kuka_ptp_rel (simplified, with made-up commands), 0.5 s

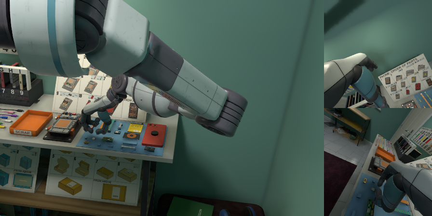R joints 45 48 -58 102 75 -52 -36, 564 -138 22, 0 -1 -100, 27 96 0, 0, tips 25 43 134, 27 73 136, 9 54 93. L joints 88 23 -55 101 47 -105 58, 726 -4 509, 0 0 -100, -100 0 0, 119, tips 22 14 152, 30 -130 154, 6 -130 154. Torso joints 552. Camera -634 -375 707, 91 -1 -42, 2 -100 7

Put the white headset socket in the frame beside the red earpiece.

R: PTP_REL {A1 -1.04, A2 -0.40, A3 -0.37, A4 -0.69, A5 -0.69, A6 1.10, A7 -0.54}
R: GRIP(0.2)
